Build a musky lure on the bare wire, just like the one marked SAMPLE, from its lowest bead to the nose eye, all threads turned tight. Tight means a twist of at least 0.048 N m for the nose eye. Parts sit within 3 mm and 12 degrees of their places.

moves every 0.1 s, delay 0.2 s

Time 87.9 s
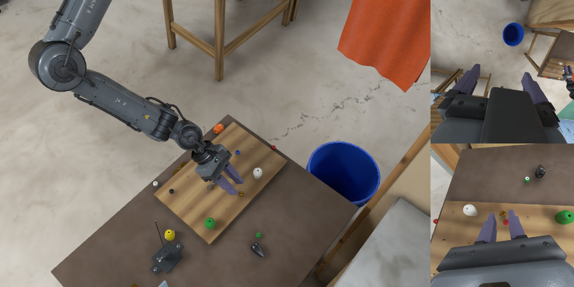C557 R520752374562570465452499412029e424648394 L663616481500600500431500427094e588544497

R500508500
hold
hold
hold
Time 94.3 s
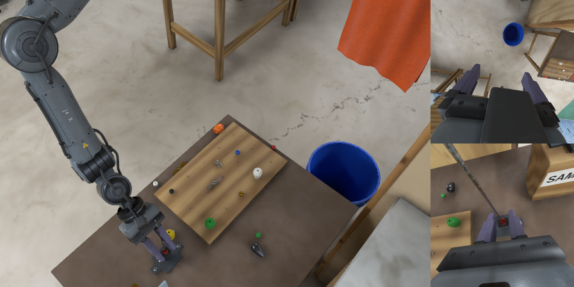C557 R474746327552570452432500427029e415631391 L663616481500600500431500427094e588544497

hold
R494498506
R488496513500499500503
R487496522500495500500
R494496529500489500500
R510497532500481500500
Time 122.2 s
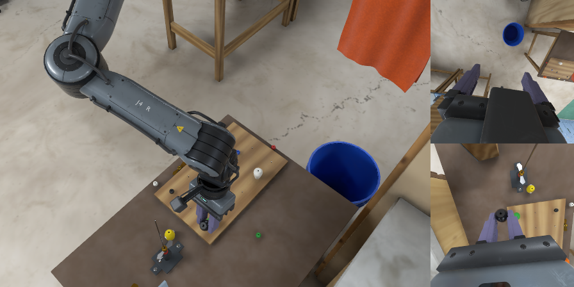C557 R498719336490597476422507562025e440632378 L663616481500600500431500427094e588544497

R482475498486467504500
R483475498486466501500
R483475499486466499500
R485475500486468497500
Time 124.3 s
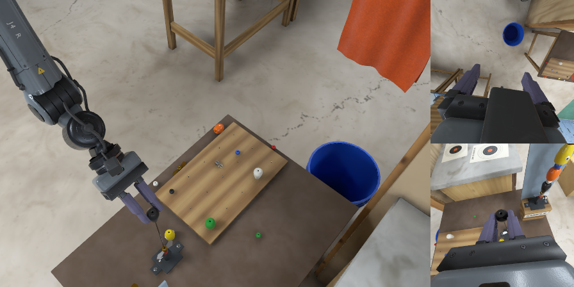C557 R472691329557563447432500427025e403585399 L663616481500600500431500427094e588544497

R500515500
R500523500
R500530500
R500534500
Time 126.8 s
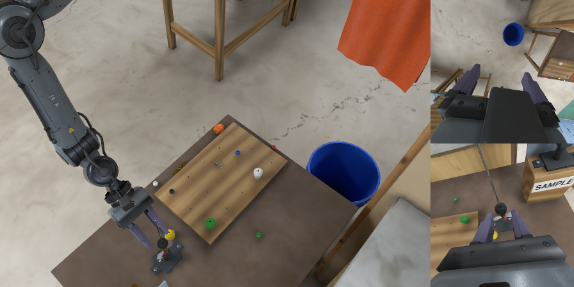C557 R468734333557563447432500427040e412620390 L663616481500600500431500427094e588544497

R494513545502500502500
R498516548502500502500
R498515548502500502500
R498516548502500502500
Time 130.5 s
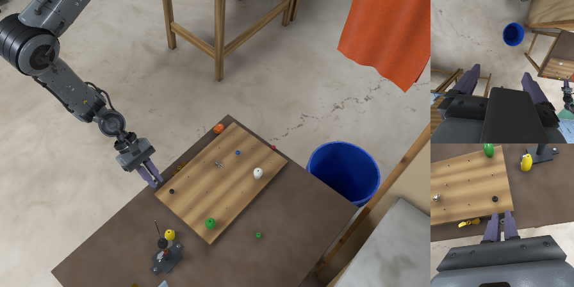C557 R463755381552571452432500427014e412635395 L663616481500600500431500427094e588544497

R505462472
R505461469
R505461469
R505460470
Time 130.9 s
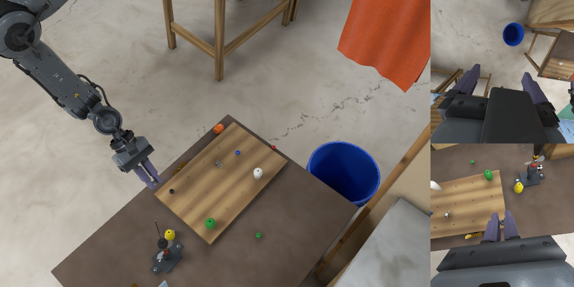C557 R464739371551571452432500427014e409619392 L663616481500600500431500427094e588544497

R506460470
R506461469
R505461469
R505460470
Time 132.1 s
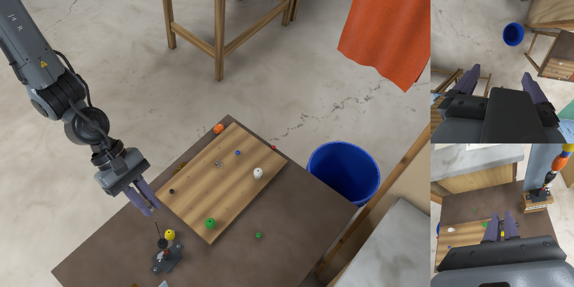C557 R472692331552571452432501427014e405582399 L663616481500600500431500427094e588544497

hold
hold
hold
hold
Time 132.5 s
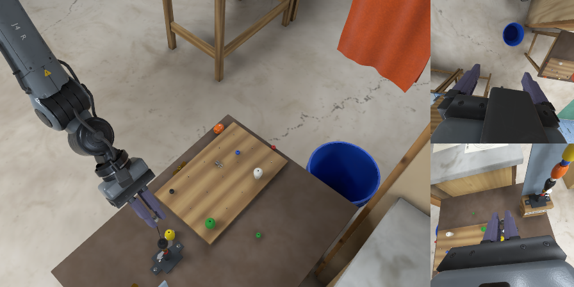C557 R475692327552571452432500427014e405585397 L663616481500600500431500427094e588544497

R500501501
R499502502
R500505501
R500507500
R500510500
R500515500
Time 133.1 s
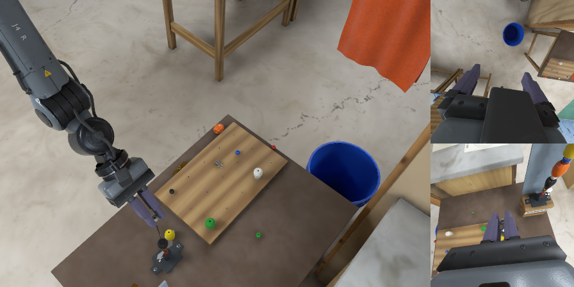C557 R474694327552571452432500427014e405586397 L663616481500600500431500427094e588544497

R500522500
R500528500
R500533500499500500500
R500536500
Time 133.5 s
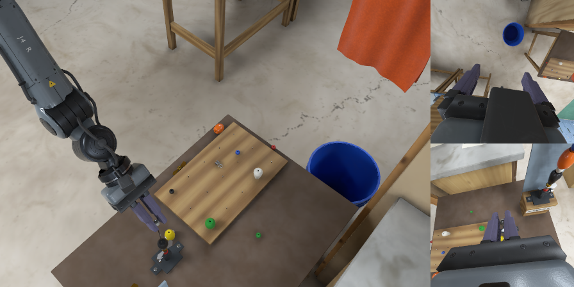C557 R474700327552571452432500427014e406591394 L663616481500600500431500427094e588544497

R500536500
R500534500
R500529500
R500522500
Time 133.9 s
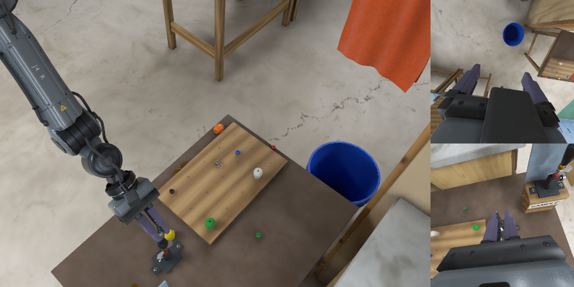C557 R474716327552571452432500427014e409604391 L663616481500600500431500427094e588544497

R499515500
R500509500500500500516
R500504500
hold
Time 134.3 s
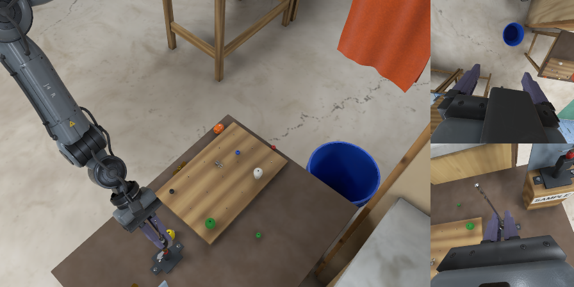C557 R474726327552571452432500427013e411612389 L663616481500600500431500427094e588544497

hold
hold
hold
hold
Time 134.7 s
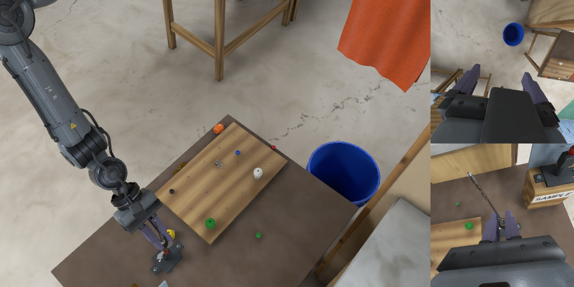C557 R474727327552571452432500427024e411613389 L663616481500600500431500427094e588544497

hold
R494499506
R487497513501501500512
R485497522502503500500
R489498530504505501500
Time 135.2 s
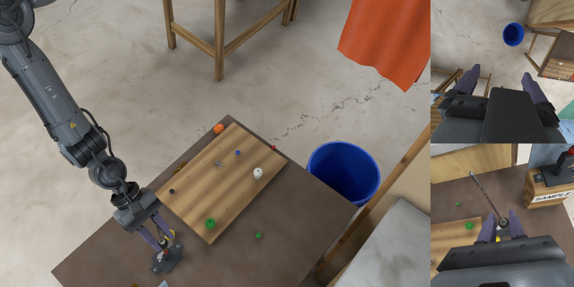C557 R474727328552571452432500427029e411613389 L663616481500600500431500427094e588544497

R500504539508511502500
R513508543512516502500
R519510546514517503500
R519510546514517503500
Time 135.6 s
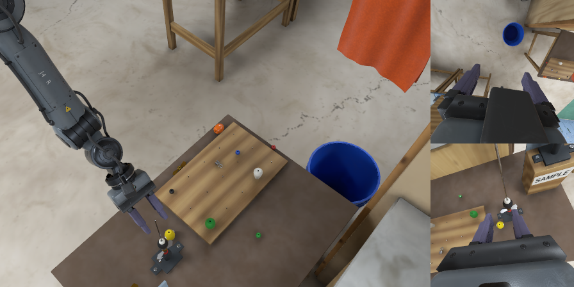C557 R469727341546575452425504434041e409606391 L663616481500600500431500427094e588544497

R519510547513518503500
R519510547513518503500
R520510547514517502500
R520510547514517502500
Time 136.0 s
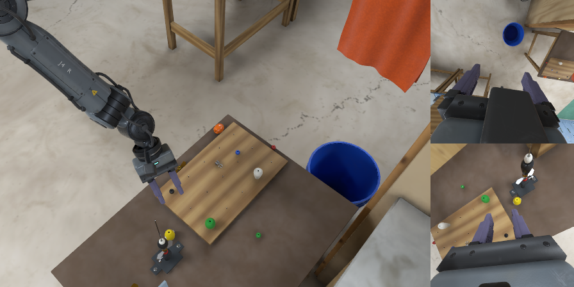C557 R478731362530586459410512459041e410610390 L663616481500600500431500427094e588544497

R520509548514517500500
R521509548514517498500
R520509548513518497500
R522509548513518495500e513526499
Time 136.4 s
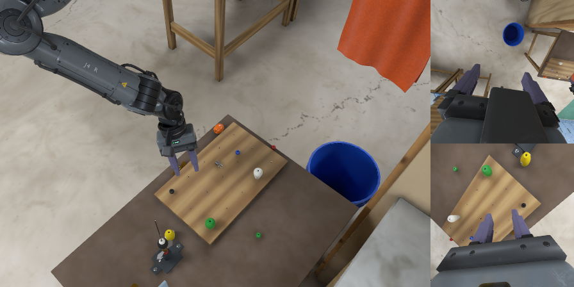C557 R487736383519594471402516487041e414620388 L663616481500600500431500427094e588544497

R522509548513518494500e514525500
R522508547512518493500
R522508548512518493500
R521509548512517494500
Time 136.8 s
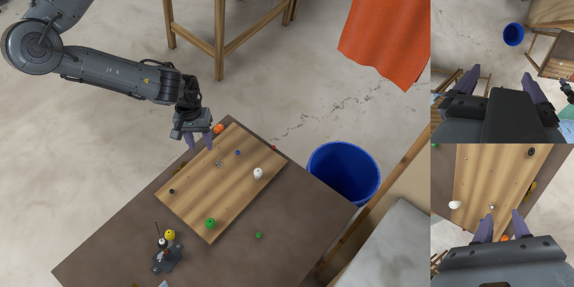C557 R496740405520597485404523518041e420632388 L663616481500600500431500427094e588544497

R522508544512516494500
R519508539511515494500
R512511525506510496500
R505514511503504498500
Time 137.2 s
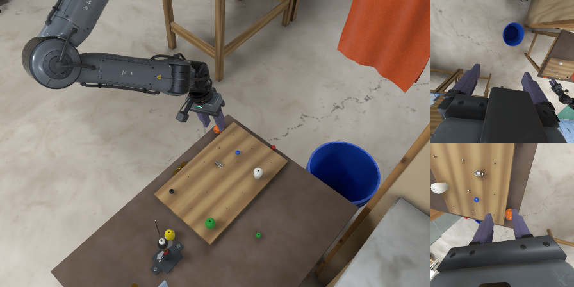C557 R506743426527596496415526547041e424644392 L663616481500600500431500427094e588544497

R502509503
hold
hold
R499504500498497499500
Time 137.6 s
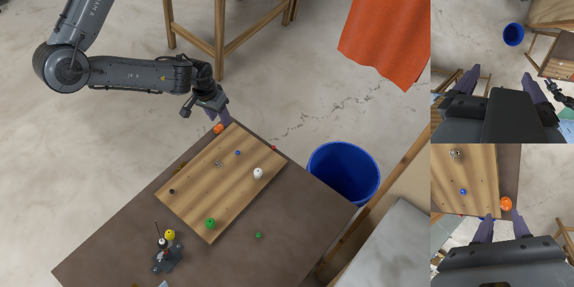C557 R509748433531595500421525556041e425650395 L663616481500600500431500427094e588544497

R498508500497494498500
R498513500
R499516499499498499500
R500515500
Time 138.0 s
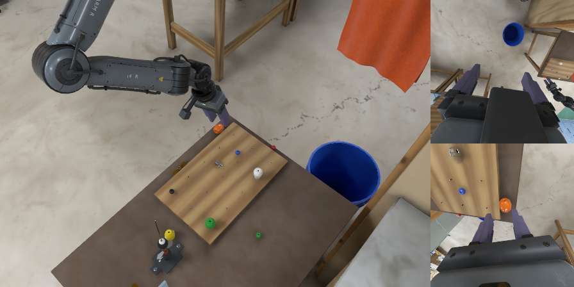C557 R509750433532595499419528552041e425650396 L663616481500600500431500427094e588544497

R500512500
R500509499
R500507500
hold
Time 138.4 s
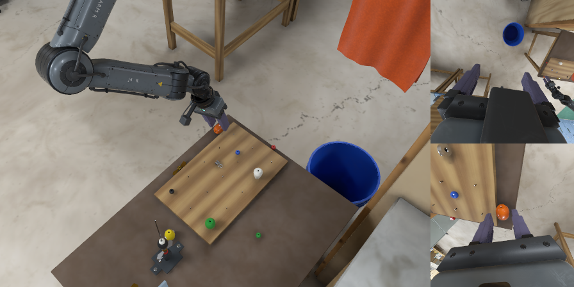C557 R509756433533594499419529550041e426653397 L663616481500600500431500427094e588544497

hold
R500500499500500500483
hold
R500500500
hold
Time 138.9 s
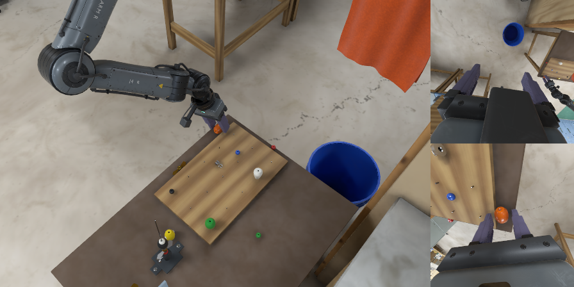C557 R509758433533594499419529550041e426654398 L663616481500600500431500427094e588544497

hold
hold
R500500500500500500493
R500500500500500500504
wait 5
R500491499
R498482496498499501500
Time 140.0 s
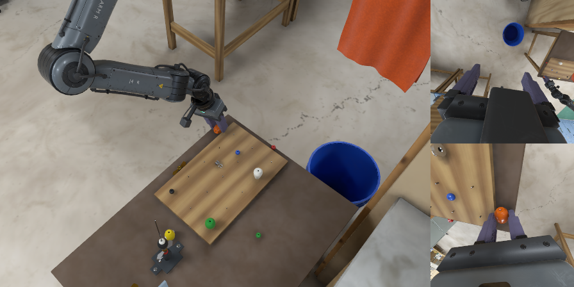C557 R509758433533594499419529550029e426654398 L663616481500600500431500427094e588544497

R493478485494495503500
R489477474490491504500
R485476464487488505500
R482475459484487507500
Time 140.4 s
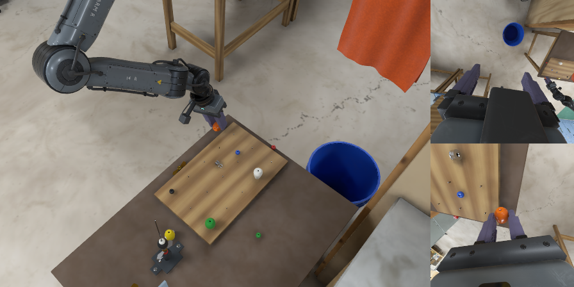C557 R507752430531595496416529546029e424650395 L663616482500600500431500427094e588544497

R481474457483486507500
R482474457483486507500
R482474456483486507500
R482474456483486507500
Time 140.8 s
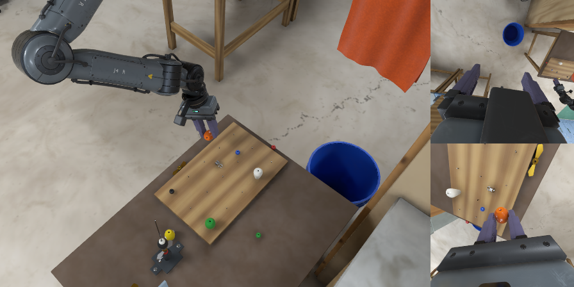C557 R500740412525595480407529522029e420637391 L663616481500600500431500427094e588544497

R483474456483486506500
R484473457483486504500
R484473457483486502500
R484472456482486500500
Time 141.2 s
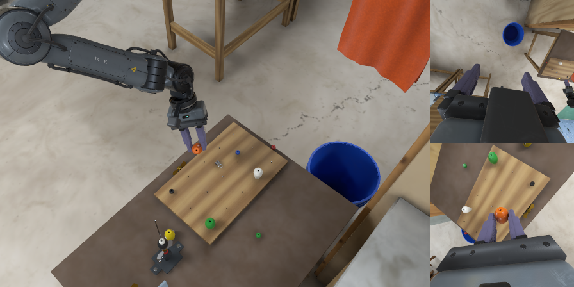C557 R492729393522589460402521494029e414623389 L663616481500600500431500427094e588544497

R484472456481486498500
R485471457481486496500
R486470457482486495500
R486470457482486495500
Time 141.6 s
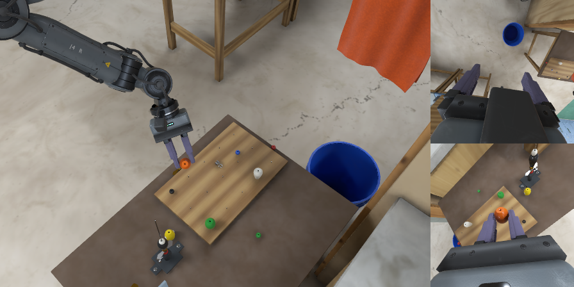C557 R485716373531577444406515468029e409609391 L663616481500600500431500427094e588544497

R486471459482486494500
R486471460482486494500
R486471460483486495500
R486473461484486495500e496495504
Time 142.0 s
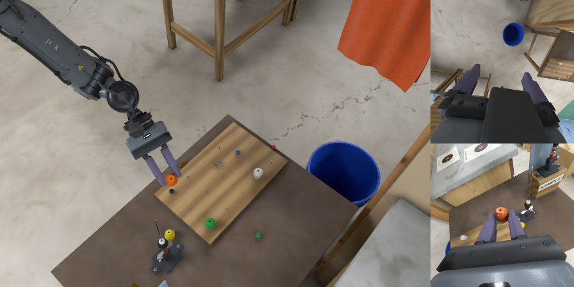C557 R478703354550556434417510445029e407598392 L663616481500600500431500427094e588544497

R490482465487490496500
R496491469492494497500
R500499476496497499500
R501502481
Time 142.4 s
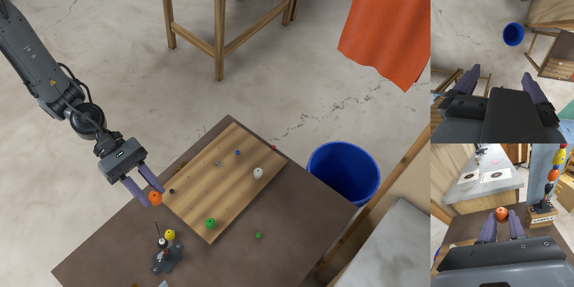C557 R472692337566536435430500429029e406596393 L663616481500600500431500427094e588543497

R502503490
hold
hold
hold
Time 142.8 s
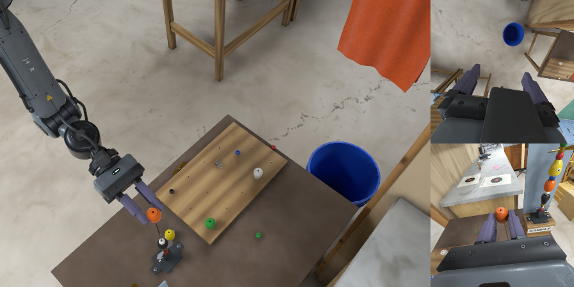C557 R473692329569533435432498427029e407599392 L663616481500600500431500427094e588543497

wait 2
R499502500
R499504500
R500507500
R500508500
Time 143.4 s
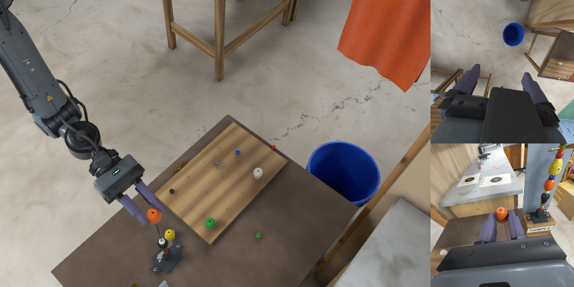C557 R473692329568533435432498427029e407599392 L663616481500600500431500427094e588543497

R500510500
R500512500
R500518500
R500525500
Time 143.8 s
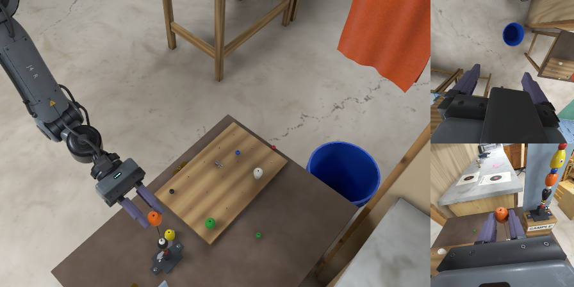C557 R473697329569533435432498427029e407603392 L663616481500600500431500427094e588543497

R500531500
R500533500
R500534500
R500533500
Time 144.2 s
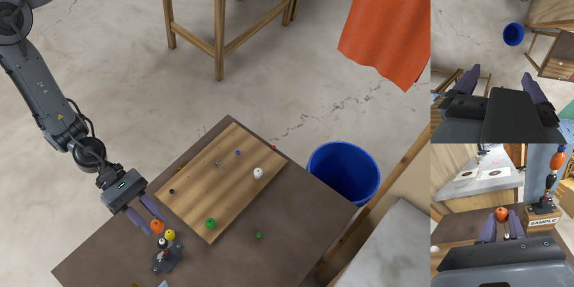C557 R473708329569533435432498427029e409613391 L663616481500600500431500427094e588543497

R500527500
R500519500
R500513500
R500509500500500500515
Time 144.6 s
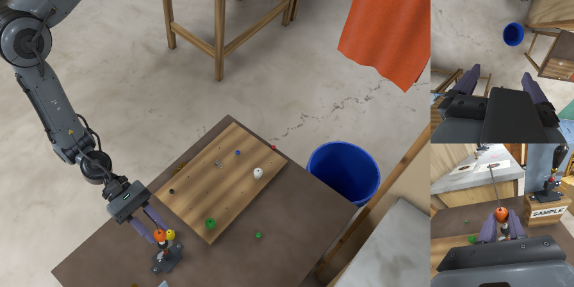C557 R473721329569533435432498427029e413626391 L663616481500600500431500427094e588543497

hold
R500501500
hold
hold
